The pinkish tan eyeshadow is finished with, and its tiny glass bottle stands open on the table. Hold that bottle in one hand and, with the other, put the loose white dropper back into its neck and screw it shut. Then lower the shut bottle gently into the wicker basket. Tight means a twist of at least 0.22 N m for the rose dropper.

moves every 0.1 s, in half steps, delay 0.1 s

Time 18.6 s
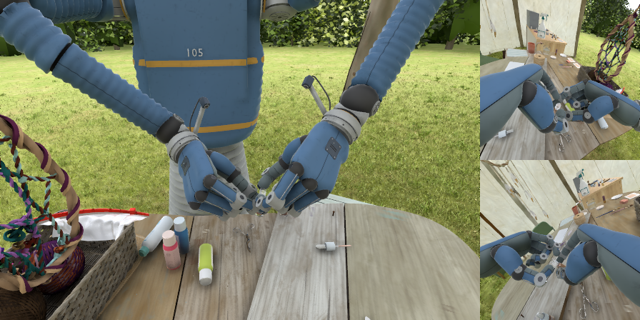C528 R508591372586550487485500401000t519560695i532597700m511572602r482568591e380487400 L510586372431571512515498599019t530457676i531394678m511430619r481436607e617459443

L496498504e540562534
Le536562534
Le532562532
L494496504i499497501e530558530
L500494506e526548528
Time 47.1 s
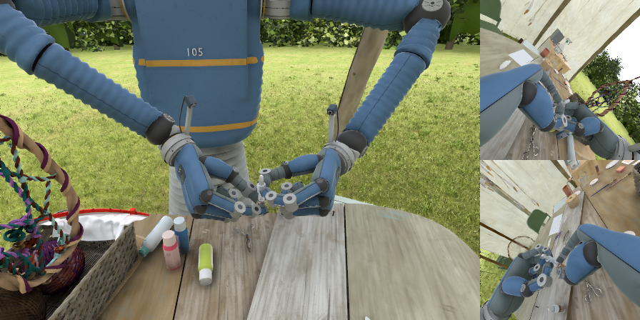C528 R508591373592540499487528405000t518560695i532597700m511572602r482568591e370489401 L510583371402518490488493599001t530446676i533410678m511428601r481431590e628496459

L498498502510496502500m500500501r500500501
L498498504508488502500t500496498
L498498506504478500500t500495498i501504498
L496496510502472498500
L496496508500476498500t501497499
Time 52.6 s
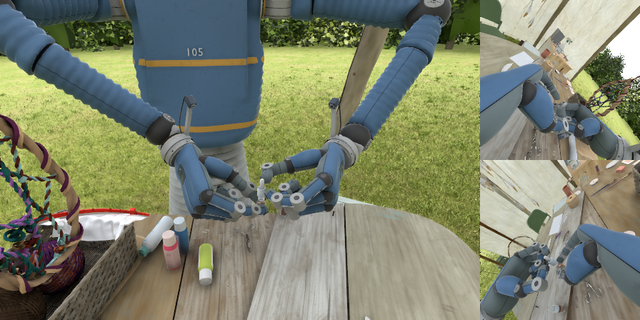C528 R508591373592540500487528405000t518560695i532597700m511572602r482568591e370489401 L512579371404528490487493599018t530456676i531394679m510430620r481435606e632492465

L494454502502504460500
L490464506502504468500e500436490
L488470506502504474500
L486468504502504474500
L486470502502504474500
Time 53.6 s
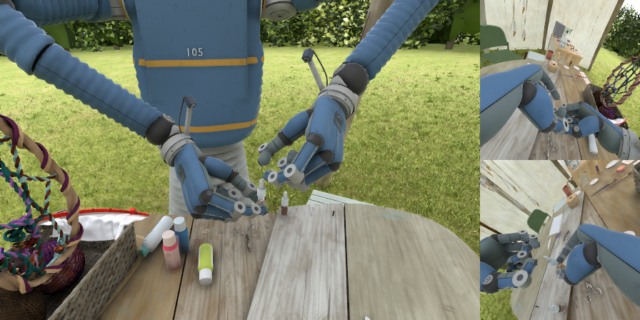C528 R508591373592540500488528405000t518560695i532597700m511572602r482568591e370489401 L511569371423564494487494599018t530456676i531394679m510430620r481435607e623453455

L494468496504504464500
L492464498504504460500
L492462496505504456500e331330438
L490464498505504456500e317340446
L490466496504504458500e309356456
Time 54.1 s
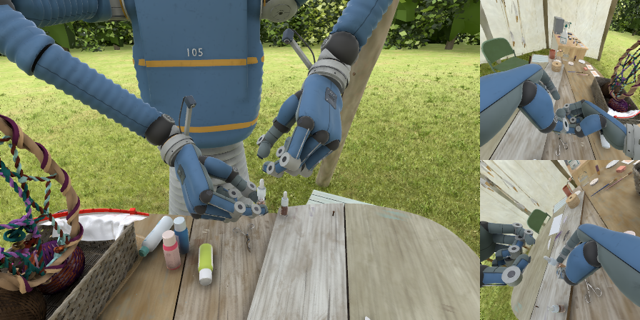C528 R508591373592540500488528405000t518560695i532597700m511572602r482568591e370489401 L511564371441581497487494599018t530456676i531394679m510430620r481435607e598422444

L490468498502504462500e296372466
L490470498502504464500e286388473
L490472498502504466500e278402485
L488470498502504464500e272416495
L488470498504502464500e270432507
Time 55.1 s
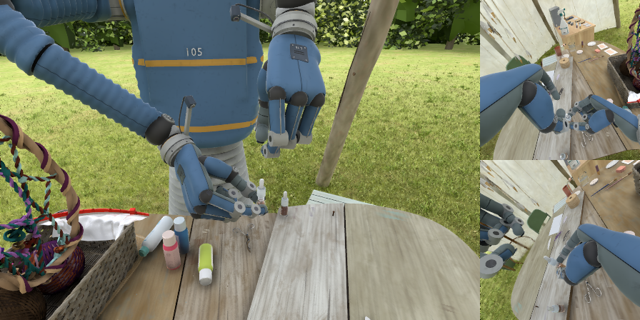C528 R508591373592540500488528405000t518560695i532597700m511572602r482568591e370489401 L511555371484599503489495599018t530456676i531394679m510430620r481435607e519390448

L484474498502502462500
hold
hold
L498496500
hold
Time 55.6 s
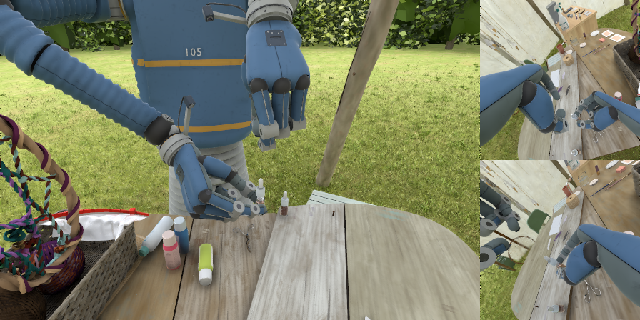C528 R508591373592540500487528405000t518560695i532597700m511572602r482568591e370489401 L510552370501600504488496599018t530456676i531394679m510430620r481435607e496391456

hold
hold
hold
Li500499501
Lt500506508i498491510
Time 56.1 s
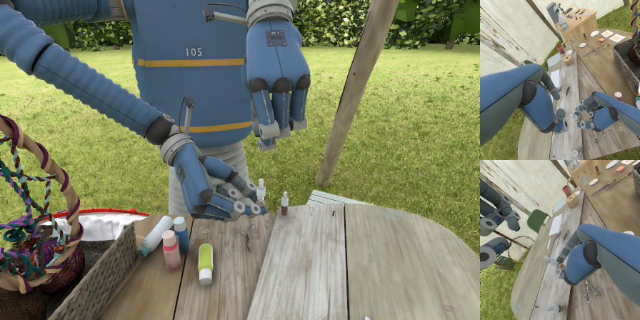C528 R508591373592540499487528405000t518560695i532597700m511572602r482568591e370489401 L510552370501600504489496599018t530456676i531394679m510430620r481435607e496391456

Lt499525520i496470520
Lt500544522i496451518
Lt499553511i498457508
Lt497537500
Li500489497
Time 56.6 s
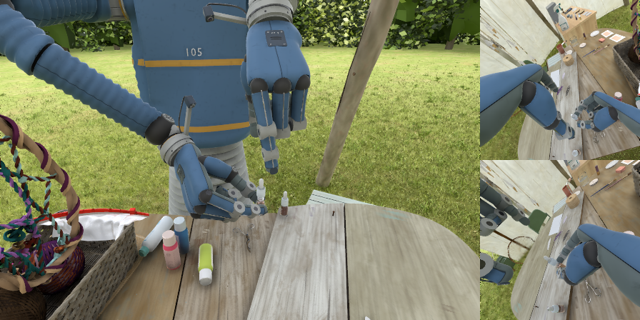C528 R508591373592540499487528405000t518560695i532597700m511572602r482568591e370489401 L510552370501600504489496599102t528513698i526339699m510430620r481435607e496391456

hold
hold
L502496502500484500500t500488501i500507501
L504494502502470502500t500482502i500513501
L504494502502470502500t500484501i500511500
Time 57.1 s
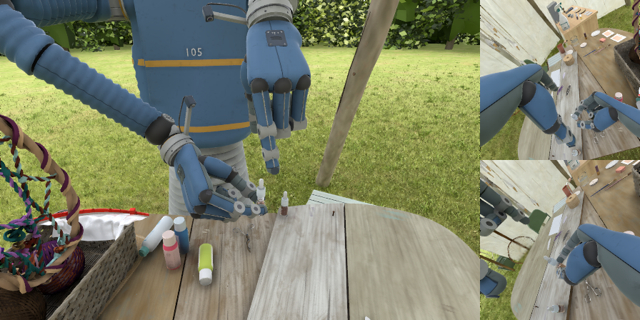C528 R508591373592540499487528405000t518560695i532597700m511572602r482568591e370489401 L511552370500600504483496598092t527506698i526346701m510430620r481435607e493392457

Lt500487500
Lt500488500i500508499
Lt500487500i500512500
Lt500488500i500513500
Lt500490500i500512500
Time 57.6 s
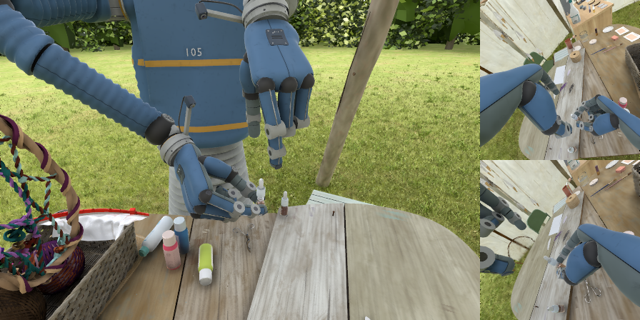C528 R508591373592540499487528405000t518560695i532597700m511572602r482568591e370489401 L511551370499600505475495597064t527486698i526362700m510430620r481435607e489393458

Lt500491500i500512500
Lt500491500i500512500
Lt500491500i500512500
Lt500491500i501512500
L502496502t500491500i501512500
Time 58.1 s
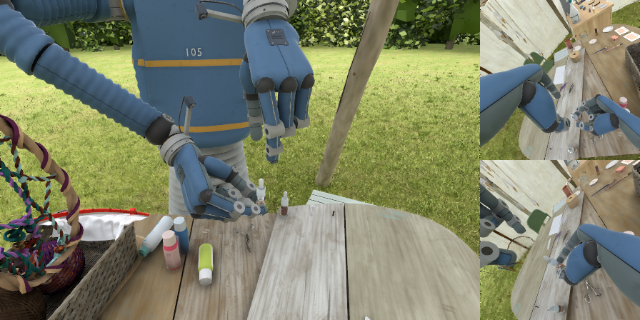C528 R508591373592540499487528405000t518560695i532597700m511572602r482568591e370489401 L511551370499600505475495597041t527472698i527380700m510430620r481435607e489393458

Lt500491500i501512500
Lt500490500i501512500
Lt500488500i500505500
Lt500495500i500505500
L500498504t500496500i500502500
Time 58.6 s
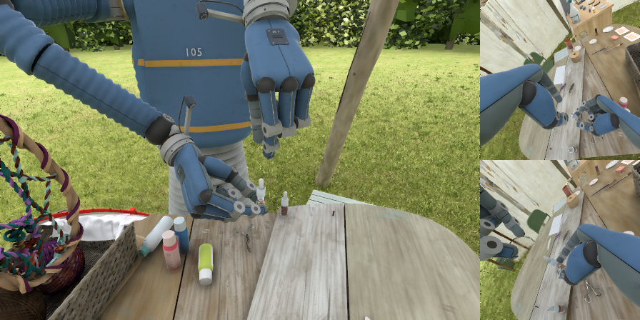C528 R508591373592540499487528405000t518560695i532597700m511572602r482568591e370489401 L511551370499600505475495597019t526457698i528394700m511430620r481435607e489392458

hold
Lt500494499i500506499m500500497r500500497
L500498502500498500500t500498499i500502499m500499500r500501500
L498500502502498500500t500494499i500506499m500500497r500500498
L494504504504494502500t500501501i500497501m500500502r500500502
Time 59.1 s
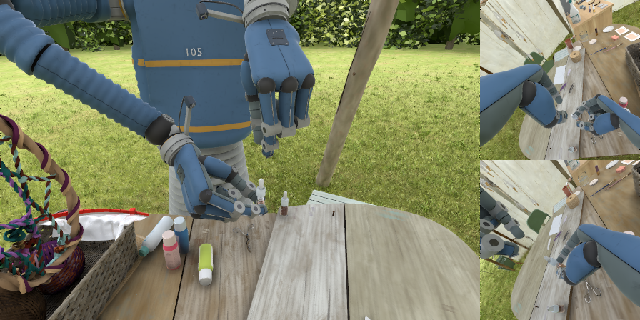C528 R508591373592540499487528405000t518560695i532597700m511572602r482568591e370489401 L511551370499600505474495597013t527453697i529399699m511430618r482436605e489393458

L490508506506490504500
L484514510508486508500
L478518510512482510500t500501500
L474522512514478512500
L470524514518472512500
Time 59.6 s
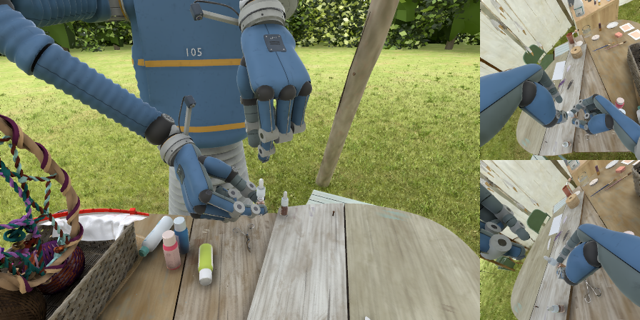C528 R508591373592540499487528405000t518560695i532597700m511572602r482568591e370489401 L508555372494599511466487593015t526454698i529396700m511430620r481435607e491393456

L466526514518466512500
L464528516520462512500e533518456
L464526516520458510500e537520452
L464524516522454508500e545520451
L466520516522450506500e547522449
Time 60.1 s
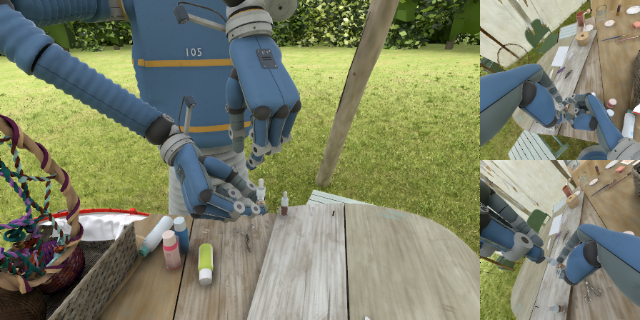C528 R508591373592540499487528405000t518560695i532597700m511572602r482568591e370489401 L500560375482596521445472579015t526454698i529396700m511430620r481435607e496395450

L468518514520448504500e549526447
L474514512520444502500e553528445
L478508510518442498500e555530443
L484502508516440494500e557534441
L490496504514440490500e559536441
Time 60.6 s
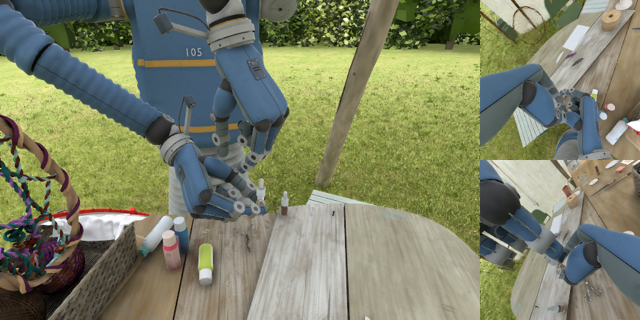C528 R508591373592540499487528405000t518560695i532597700m511572602r482568591e370489401 L494563377473593525420464548015t526454698i529396700m511430620r481435607e503399442

L496492500512438488500e559538441
L504486498510438486500e559542443
L512482496508438484500e559544445
L518476494506440480500e557544447
L522470492504442478500e557544449
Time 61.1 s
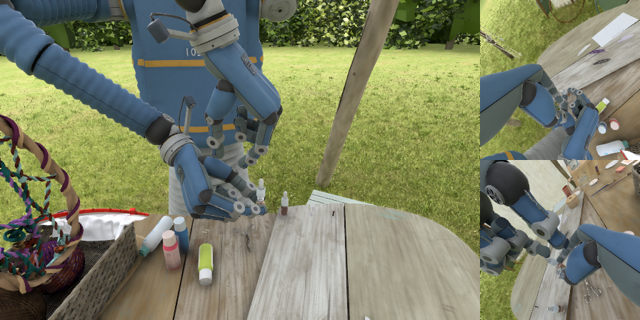C528 R508591373592540499487528405000t518560695i532597700m511572602r482568591e370489401 L495561376474595518404472508015t526454698i529396700m511430620r481435607e512404434

L526466492502446476500e553544451
L532464490498448476500e551544455
L534464492498450476500e547544457
L536462492496454476500e542544460
L536464494496458476500e538542462
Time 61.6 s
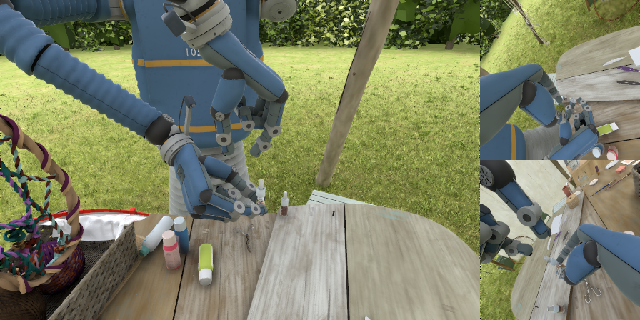C528 R508591373592540499487528405000t518560695i532597700m511572602r482568591e370489401 L502554373485598510404488473015t526454698i529396700m511430620r481435607e521410428

L534464494496464478500e534540466
L530468496496468480500e528538470
L528470496496472482500e522534474
L522474498496478486500e518532478
L518480498498482490500e514528480
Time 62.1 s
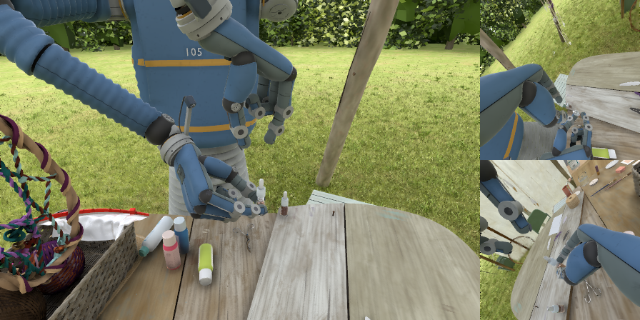C528 R508591373592540499487528405000t518560695i532597700m511572602r482568591e370489401 L509548372498600505412500452015t526454698i529396700m511430620r481435607e526414424

L512484500498488492500e508524484
hold
hold
hold
L500498502
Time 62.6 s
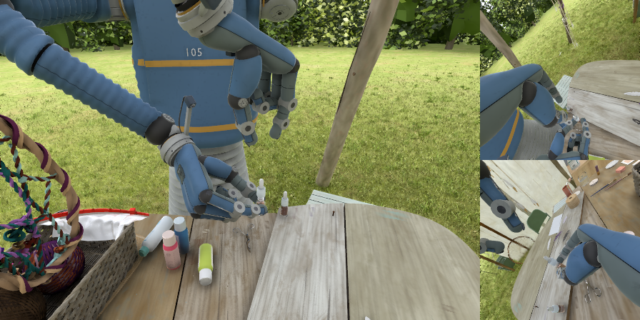C528 R508591373592540499487528405000t518560695i532597700m511572602r482568591e370489401 L510546371501600504415503448015t526454698i529396700m511430620r481435607e528415423

hold
hold
L498504504500478500500
L496512504500456498500
L496522504500428498500
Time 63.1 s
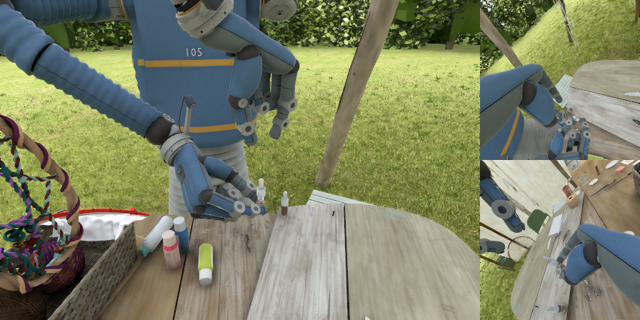C528 R508591373592540499487528405000t518560695i532597700m511572602r482568591e370489401 L510547371501600504419503441015t526454698i529396700m511430620r481435607e528417422

L496532504500410496500e545590447
L498536504498398496500e587610441
L500536504498394496500e629624446
L502536504498392498500e649630456
L502536504498392500500e660634470
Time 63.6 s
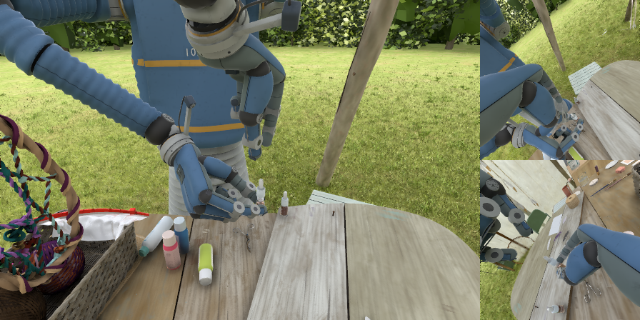C528 R508591373592540499487528405000t518560695i532597700m511572602r482568591e370489401 L509554371503600504471504404015t526454698i529396700m511430620r481435607e543434413

L502536504500390500500e658628486
L502536504500390500500e658622502
L502536504500390500500e656608520
L502534504498390500500e654600532
L502534502498392500500e641572546
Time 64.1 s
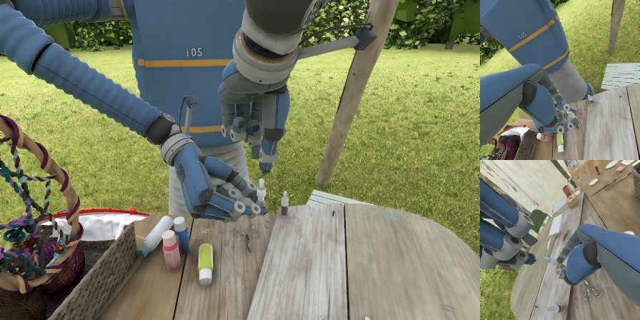C528 R508591373592540499487528405000t518560695i532597700m511572602r482568591e370489401 L509562372503600504543503410015t526454698i529396700m511430620r481435607e573453414

L500532502498390500500e627544554
L500532500496392502500e623538561
L498532502496390502500e619532567
L500532502496392502500
L500530502496394502500
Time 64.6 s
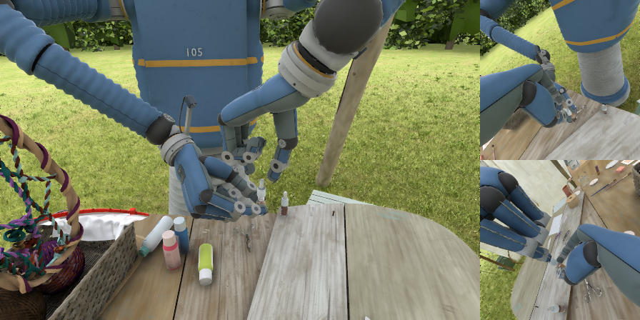C528 R508591373592540499487528405000t518560695i532597700m511572602r482568591e370489401 L510569371504600505592499461015t526454698i529396700m511430620r481435607e597458425

L500528502496410502500
L498528502496432504500
L496526504498458504500
L498526504
L498524504
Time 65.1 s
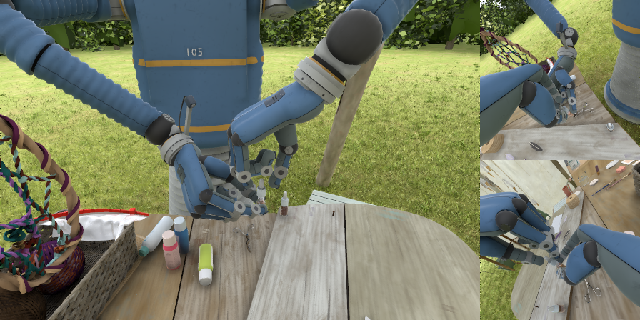C528 R508591373592540499487528405000t518560695i532597700m511572602r482568591e370489401 L509576371501600505600499506015t526454698i529396700m511430620r481435607e605455433

L498522504
L498514504
hold
L498500504
hold
